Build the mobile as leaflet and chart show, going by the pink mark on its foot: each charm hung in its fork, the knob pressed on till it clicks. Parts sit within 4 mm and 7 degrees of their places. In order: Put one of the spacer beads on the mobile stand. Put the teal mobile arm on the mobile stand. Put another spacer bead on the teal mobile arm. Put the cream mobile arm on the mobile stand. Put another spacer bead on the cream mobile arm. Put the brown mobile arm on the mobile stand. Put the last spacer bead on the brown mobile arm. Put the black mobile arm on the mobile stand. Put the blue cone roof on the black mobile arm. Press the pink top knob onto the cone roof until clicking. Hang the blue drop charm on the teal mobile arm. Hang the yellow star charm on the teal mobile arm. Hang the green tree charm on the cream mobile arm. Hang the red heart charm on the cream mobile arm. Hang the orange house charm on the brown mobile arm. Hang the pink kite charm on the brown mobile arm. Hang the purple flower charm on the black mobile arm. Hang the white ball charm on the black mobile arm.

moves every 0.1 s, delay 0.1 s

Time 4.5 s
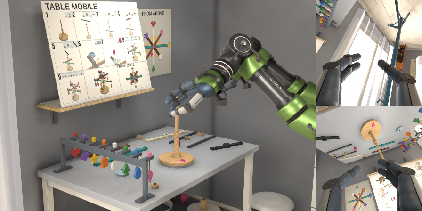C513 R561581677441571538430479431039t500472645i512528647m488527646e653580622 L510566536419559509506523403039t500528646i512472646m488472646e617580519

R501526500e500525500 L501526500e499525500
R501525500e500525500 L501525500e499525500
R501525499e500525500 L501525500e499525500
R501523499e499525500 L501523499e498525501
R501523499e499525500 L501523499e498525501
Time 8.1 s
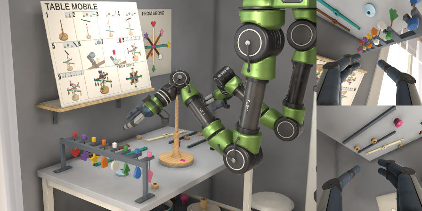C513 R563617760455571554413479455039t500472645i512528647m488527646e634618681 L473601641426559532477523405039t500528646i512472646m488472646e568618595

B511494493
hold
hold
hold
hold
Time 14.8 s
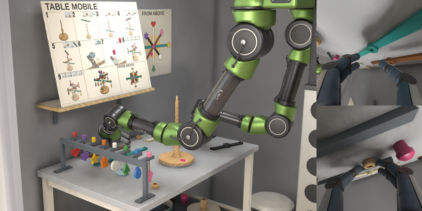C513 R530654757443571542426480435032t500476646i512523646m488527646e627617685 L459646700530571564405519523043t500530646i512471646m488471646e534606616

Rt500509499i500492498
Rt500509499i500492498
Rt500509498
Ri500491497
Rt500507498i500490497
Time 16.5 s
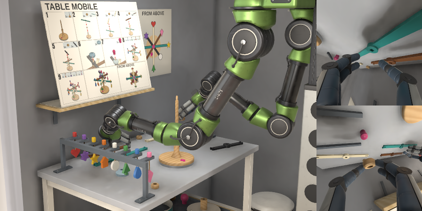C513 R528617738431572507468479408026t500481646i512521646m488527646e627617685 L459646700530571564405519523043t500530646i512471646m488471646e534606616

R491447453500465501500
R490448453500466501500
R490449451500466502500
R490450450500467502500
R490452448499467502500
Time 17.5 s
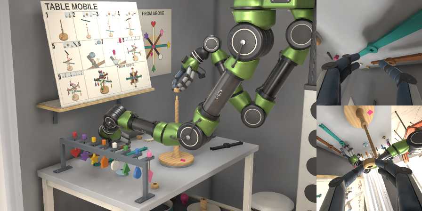C513 R520578693454571447559480422026t500481646i512521646m488527646e600608693 L459646700530571564405519523043t500530646i512471646m488471646e534606616

R499505484499492500500
hold
hold
R501500500
hold
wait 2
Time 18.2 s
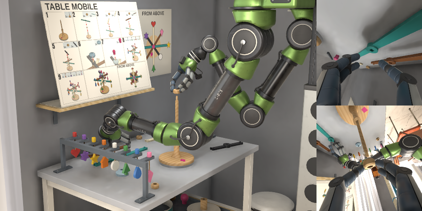C513 R519580689457571443564480426026t500481646i512521646m488527646e601608692 L459646700530571564405519523043t500530646i512471646m488471646e534606616

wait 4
R502505500
R502510499500500499500
R501514499
R501514499
R501515499
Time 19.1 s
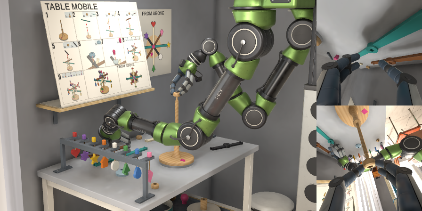C513 R519584688458571443564479426026t500481646i512521646m488527646e603609691 L459646700530571564405519523043t500530646i512471646m488471646e534606616

R501515500
R501516500
R501518500
R502525500
R501531500
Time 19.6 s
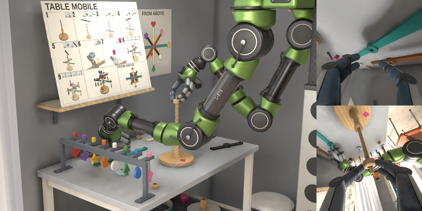C513 R519592688458571443564479426026t500481646i512521646m488527646e610612689 L459646700530571564405519523043t500530646i512471646m488471646e534606616

R501536500
R501537499
R502538499
R502538499
R501537500
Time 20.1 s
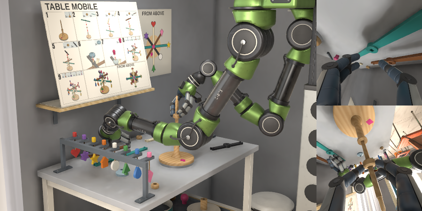C513 R519607688458571443564479426026t500481646i512521646m488527646e619616686 L459646700530571564405519523043t500530646i512471646m488471646e534606616

R501536500
R501530500500500500500
R502523500
R501513500
hold
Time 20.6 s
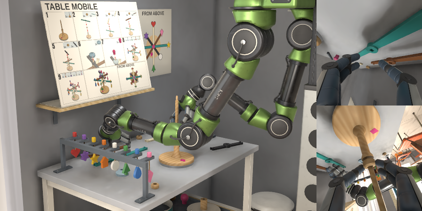C513 R519621688459571443564479427026t500481646i512521646m488527646e627617683 L459646700530571564405519523043t500530646i512471646m488471646e534606616

hold
hold
L502509503
L503518506
L504524507500499500500
L503521506
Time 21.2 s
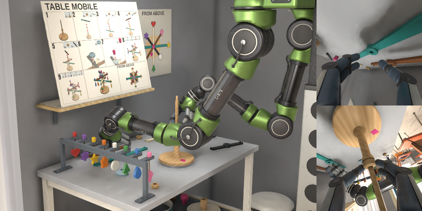C513 R519622688458571443564479426025t500482646i512521646m488527646e627617683 L460649701530571564405519523043t500530646i512471646m488471646e534606616

L503513504
L502505502
hold
hold
Lt500502500i500504501
Lt500492500i500508499
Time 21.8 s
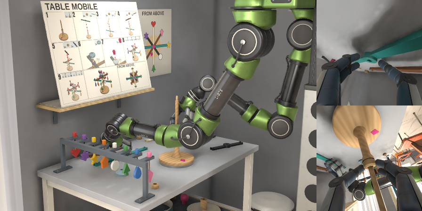C513 R519622688458571443564479426025t500482646i512521646m488527646e627617683 L460654703529571565404519522042t500530645i512471646m488471646e534606617

Lt500496502i500508498
Li500509498
Lt500499502i500507499
Li500507499
Li500507499
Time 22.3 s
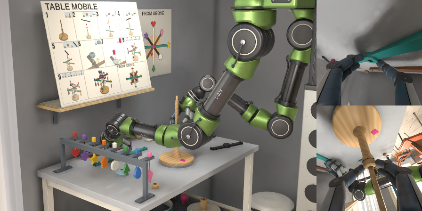C513 R519622688458571443564479426025t500482646i512521646m488527646e627617683 L460654703529571565404519522033t500525647i512480645m488471646e534606617

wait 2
Rt500505499i500492498
Rt500502499i500497499
Rt500499500i500501500m500501500
Rt500498500i500502500m500503500
Rt500497500i500503500m500504500
Rt500496500i500504500m500505500
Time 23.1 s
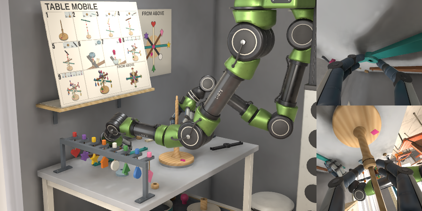C513 R519622688458571443564479426029t500480647i512523646m488529647e627617683 L460654703529571565404519522032t500525648i512482646m488471646e534606617

Rt500489499i500507500m500506500 Lt500501500i499505498
Rt500491499i500504500m500502500 Li499505498
Rm500499500 Li499505498
Rm500496500 Li499504499
Rm500496500 L501499500i499504499
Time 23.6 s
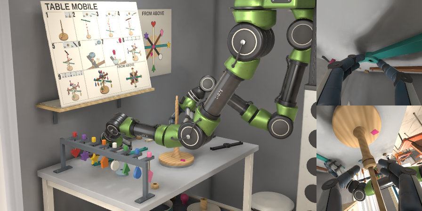C513 R520622688458571443564479426044t500470646i512529646m488532647e627617683 L460654703529571565404519522032t500526648i512482645m488471646e534606617

L502490500i499504499
L504476500i499504499
Rt500501500 L512458499t500498500i499503499
R502497500 L522445496499500499500t500496500i499502499
R503489501 L532438494i499502499
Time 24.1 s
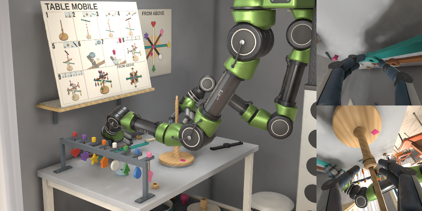C513 R519622688458571443564479426042t500470646i512529646m488529647e627618683 L463645703529571564404519522034t500528648i512483645m488471646e535607616

R506480505 L538435493499499499500t500496500i499502499
R516482512498503501500 L541435493499499499500t500497501i499503499
R525491522497507501500 L542434494500499499500t500497501i499504499
R522507537496513502500 L542434494501499499500
R509518551497517503500 L543434494501499499500
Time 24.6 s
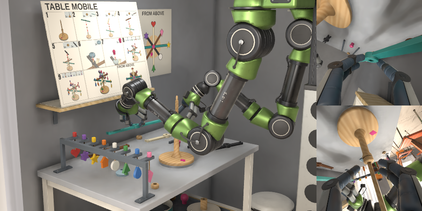C513 R525617694455569444561478424042t500470646i512529646m488529647e629618683 L479616700528571564404520520033t500526650i512483645m488471646e542611614

R490525559498520503500 L544436492501499499500
R475524560500520502500 L545437491501499500500
R464521558501518501500 L548441487502498500500
R458518557502517501500 L553446485
R456516556502517500500 L558455481500499500500
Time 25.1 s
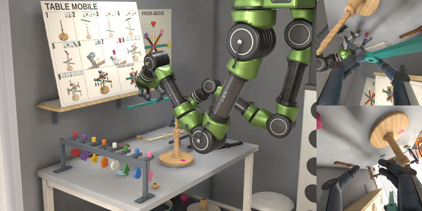C513 R517627720439566457538477410042t500470646i512529646m488529647e629618686 L499589696525570567403519517033t500526650i512483645m488471646e545611617

R455515556502517500500 L559465479499499500500
R455515556502516499500 L549483481
R455515556502515499500 L535499485499500499500
R456515556502515498500 L519505492499500499500
R457516557502515498500
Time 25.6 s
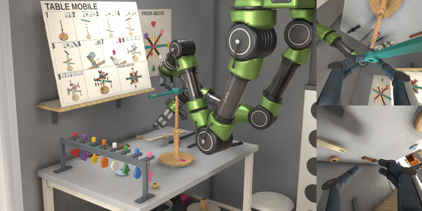C513 R497634745431568474516478404042t500470646i512529646m488529647e612612697 L520579688524570567403519515033t500526650i512483645m488471646e550612618

R460517557502515498500 L502500499
R465519554501514497500
R474520540501511498500
R482520525501507499500
R491514511
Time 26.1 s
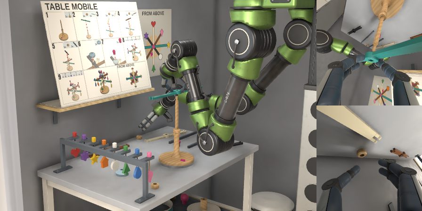C513 R481645770430570488495479402042t500470646i512529646m488529647e592597711 L520580688524571566403519515033t500526650i512483645m488471646e551613617

hold
hold
hold
R500499499
hold
R500499499 L501500499500500501500
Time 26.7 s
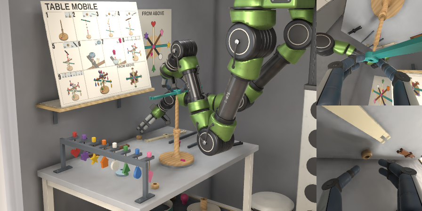C513 R480646771430570490494479402042t500470646i512529646m488529647e591596712 L520580688524571566403519515033t500526650i512483645m488471646e551613617

L501501498501498502500
L502501498501497502500
L502501498501496503500
L501501498501496503500
L501501499501497503500
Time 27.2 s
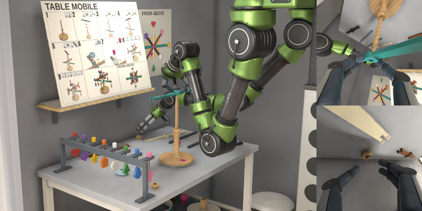C513 R480646771430570490494480402042t500470646i512529646m488529647e590596712 L521580687519571568402516511033t500526650i512483645m488471646e554614615

L501502499502497503500
L501502499502496503500
L501505498
L501508498
L502512499500499501500
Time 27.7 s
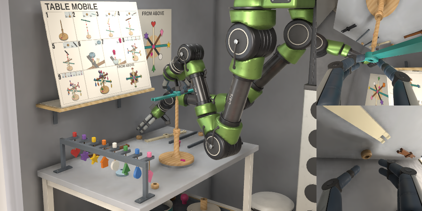C513 R480646771430570490494480402042t500470646i512529646m488529647e590596712 L520582687514570570401512507033t500526650i512483645m488471646e557615613

L501513500
L501514500
L501514499
L501518499
L501523499
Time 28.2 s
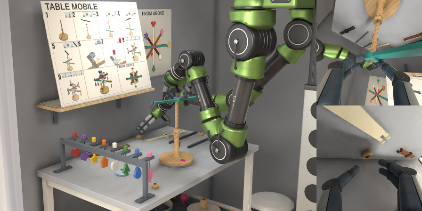C513 R480646771430570490494480402042t500470646i512529646m488529647e590596712 L521588687513570570401512506033t500526650i512483645m488471646e561617607

L501529499
L501533499
L501535500
L501536500
L501536500
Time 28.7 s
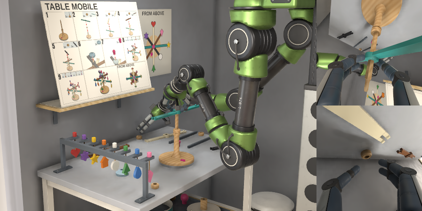C513 R480646771430570490494480402042t500470646i512529646m488529647e590596712 L520602687513570570401512506033t500526650i512483645m488471646e569618597

L501536499
L501532499
L501526499
L501517499
hold
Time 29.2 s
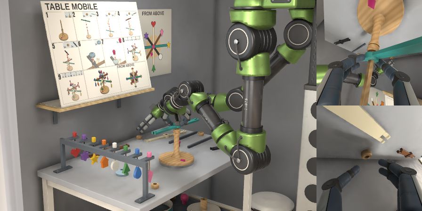C513 R480646771430570490494480402042t500470646i512529646m488529647e590596712 L521617687513570570401512507033t500526650i512483645m488471646e577619587

hold
L501500500
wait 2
R498508499500501499500t500502500i500499500m500499500
R495516499t500506499i500496500m500496500
R493521499t500502500i500499500m500498500
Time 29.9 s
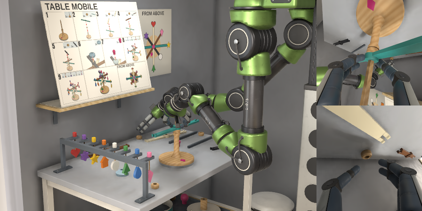C513 R480648771430571490493480402040t500471646i512529646m488529647e589595712 L521617687513570570401511506033t500526650i512483645m488471646e577619587

R495519499t500499500
R497512499
hold
hold
hold
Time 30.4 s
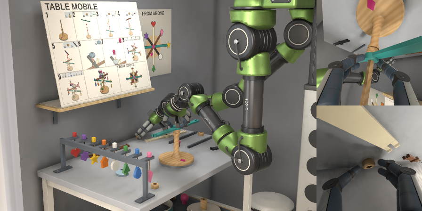C513 R477654770430571490493479402038t500472645i512527646m488527646e587592713 L521617687513570570401512506033t500526650i512483645m488471646e577619587

Rt500507500i500495501
Rt500501500i500492499
Rt500504502i500492499
Rt500507500i500491498
Ri500492498
Rt500509499i500492498
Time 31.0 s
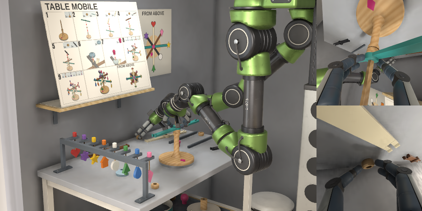C513 R477654770430571490493480402030t500476647i512520646m488527646e587592713 L521617687513570570401512506033t500526650i512483645m488471646e577619587

Rt500510498i500491497
hold
hold
R503489498500499501500 Lt500498500i500503499
R506479494500497502500 Lt500499500i500501500
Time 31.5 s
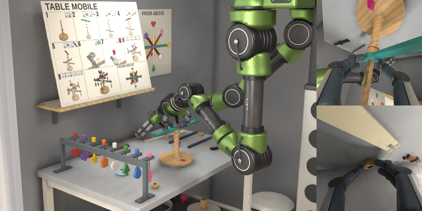C513 R477654770430571490493480402027t500480647i512520646m488527646e587592713 L521617687513570570401512506033t500526650i512483645m488471646e577619587

R514469483499492505500 Lt500501500i500499500m500499500
R523464471498487507500 Lt500502499i500498500m500497500
R529459461498483508500 Lt500504499i500496500m500496500
R531455456498481508500 L501498499t500505499i500495500m500495500
R530452453498481506500 L500489497t500511497i500489501m500490500
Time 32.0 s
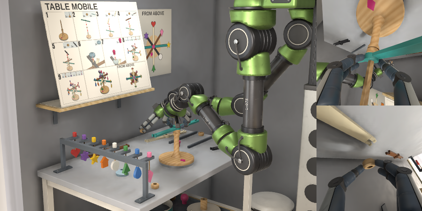C513 R484642762428566480507478403027t500480647i512521646m488527647e598602708 L521618687513570570401512506037t500528649i512481645m488469646e577619587

R529450453497482504500 L500479493500499500500t500506497i500491501m500493500
R526449452498483503500 L501475489499493502500t500501497i500493501m500497500
R525449452498484501500 L503479484498486503500m500503500
R524448451499485500500 L507490481496476505500t500497499m500505500
R523448451499486499500 L510501478496468506500t500498500m500507500
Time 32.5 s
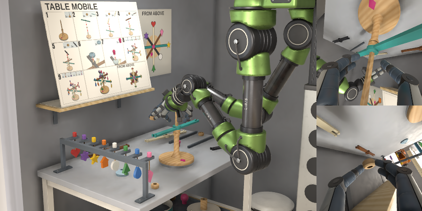C513 R496620741431561460533477408027t500480647i512521646m488527647e608610701 L521610684506571570400510499051t500534646i512470646m488462646e576619587

R522448451500487498500 L511512474496462507500i500499500m500506500
R522449450501487497500 L509518468496461506500t500499500
R521449449502488496500 L506524459497460504500
R521450448502488496500 L502528451500461503500
R522451447503488496500 L498531442502463502500
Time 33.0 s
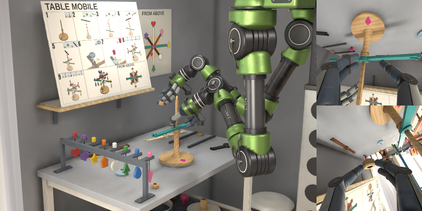C513 R507595717443564448550477417027t500480647i512521646m488527647e606609698 L523616669461573555419500442046t500532646i512469646m488469647e577617573

R523454446503488497500 L493533437505466501500
R524459445504489497500 L489533434507470500500
R523467446504490497500 L485532433509474500500
R518485458503492497500 L480530434511478500500
R512501472502494498500 L476530436512481501500
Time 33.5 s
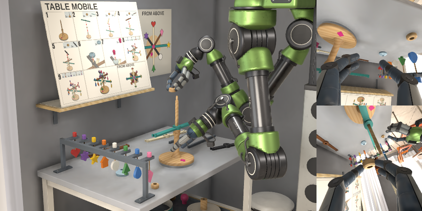C513 R517578693455570444562480424027t500480647i512521646m488527647e598607693 L518631640437568538455508411046t500532646i512469646m488469647e586609552

R507508487 L472530441512484503500
R504505495 L470530448511486504500
L473529465509490503500
R501500500 L478526481
L486517494502498501500
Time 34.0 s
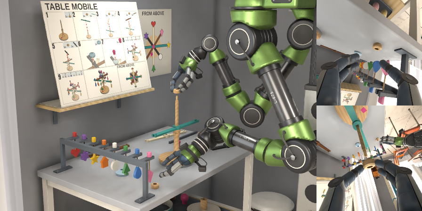C513 R520580688458571444564480426027t500480647i512521646m488527647e600608692 L506643618428560534473521406046t500532646i512469646m488469647e609602552

hold
hold
hold
hold
hold
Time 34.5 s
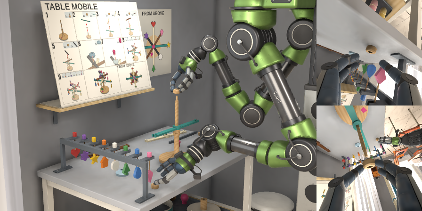C513 R520580688458571443564479426027t500480647i512521646m488527647e600608692 L502647617427559534475523406046t500532646i512469646m488469647e611603557

hold
hold
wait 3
R501505500
R501510501
R501515501
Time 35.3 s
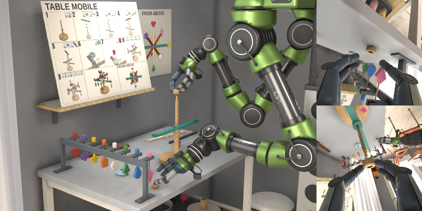C513 R519581688458571443564479426027t500480647i512521646m488527647e600608692 L502647617427559534475523406046t500532646i512469646m488469647e611604557

R501515500499500500500
R501514500
R501514500
R501515500
R502518499
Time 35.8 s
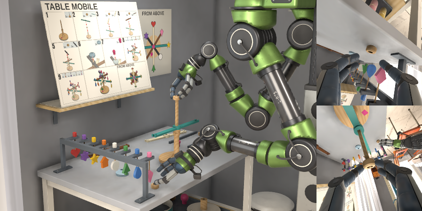C513 R519588688458571443564479427027t500480647i512521646m488527647e606611690 L502647617427559534475523406046t500532646i512469646m488469647e611604557

R502524499
R501530499
R501535500
R501537500 L500500501
R501538500
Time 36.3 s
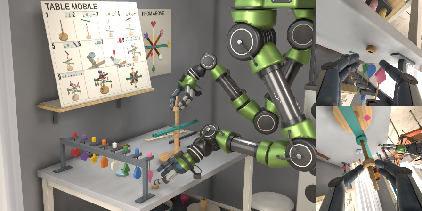C513 R519600688458571443565479427026t500480647i512521646m488527647e614614687 L502647617427559534475523406046t500532646i512469646m488469647e611604557

R501536500
R501530500 L501499500
R501522500
R501513499
hold
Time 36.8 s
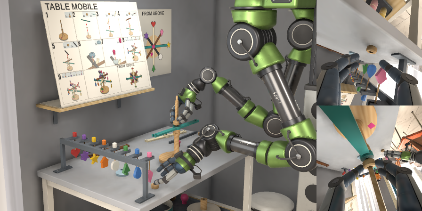C513 R519614688458571443565478427026t500480647i512521646m488527647e623617685 L502647617427559534475523406046t500532646i512469646m488469647e611604557

hold
hold
R501500500t500504499i500495499
Rt500501500i500499500
Rt500498500i500501500m500502500
Rt500497500i500502500m500503500
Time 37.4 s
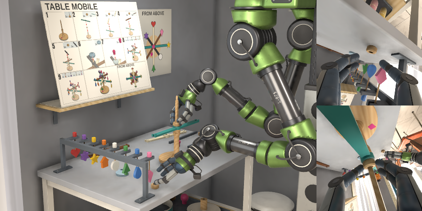C513 R519614688458571443564479427027t500480647i512522646m488527647e624617684 L502647617427559534475523406046t500532646i512469646m488469647e611604557

Rt500496500i500504500m500505500
Rt500489499i500508500m500508500
Rt500491499i500506500m500504500
Rt500494499m500501500
Rm500496500
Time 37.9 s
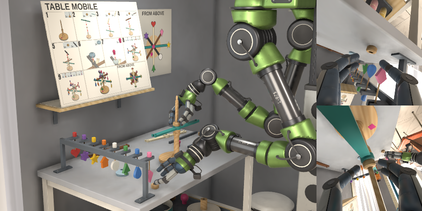C513 R519615688458571443564479427045t500469646i512529646m488534647e624617684 L502647617427559534475523406046t500532646i512469646m488469647e611604557

hold
R502494501t500501500
R504484503m500498500
R511477509500502501500
R522478517499505502500
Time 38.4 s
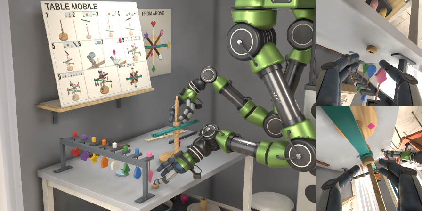C513 R520611689458571443564479426043t500469646i512529646m488530647e623617685 L502647617427559534475523406046t500532646i512469646m488469647e611604557

R528489531498511502500
R526501548498518502500
R515511561500522501500
R502516567501523500500
R490518569503523498500
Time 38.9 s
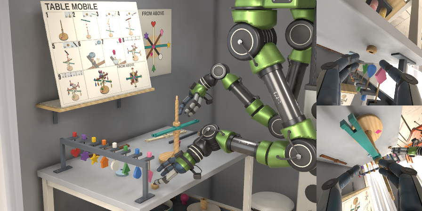C513 R529610708444568453547479414042t500470646i512529646m488529647e629618685 L502647617427559534475523406046t500532646i512469646m488469647e611604557

R483520568503522497500 L500500499
R480521568503521496500
R480522568503520496500
R481523567502519497500
R482525567502518498500
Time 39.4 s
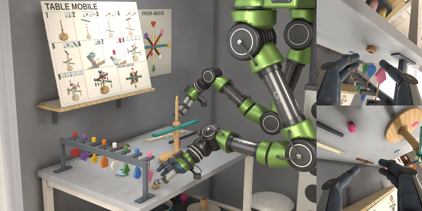C513 R521619739436573474516480403042t500470646i512529646m488529647e623616691 L502647617427559534475523406046t500532646i512469646m488469647e611604557

R484528566502518499500
R487531565502518499500
R491535562501517501500
R496539558501515503500
R498541546501512503500
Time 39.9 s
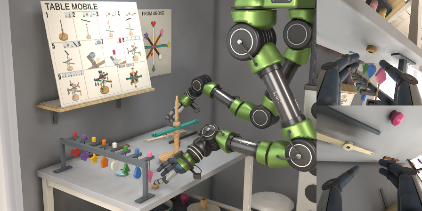C513 R515633768432573492491481402042t500470646i512529646m488529647e615612700 L502647617427559534475523406046t500532646i512469646m488469647e611604557

R498538528501507503500
R496528512
R498516503
R499505500501501500500
hold
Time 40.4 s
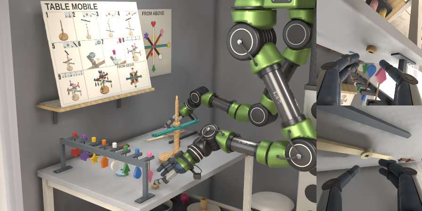C513 R514646778430571498483481403042t500470646i512529646m488529647e614611704 L502647617427559534475523406046t500532646i512469646m488469647e611604557

hold
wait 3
R500499500
R499499500
hold
R500499499
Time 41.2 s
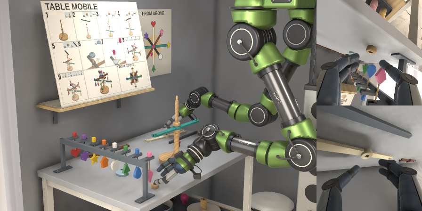C513 R514646778430571499483481403042t500470646i512529646m488529647e614611704 L502647617427559534475523406046t500532646i512469646m488469647e611604557

hold
hold
R498509499
R495517500500500501500
R493522500
R494519500
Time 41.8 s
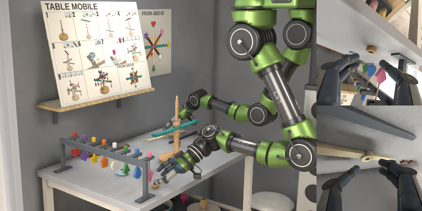C513 R513650778430571499483481403042t500470646i512529646m488529647e613610704 L502647617427559534475523406046t500532646i512469646m488469647e611604557

R497512499
R499505499
hold
hold
Ri500495501
Ri500492499
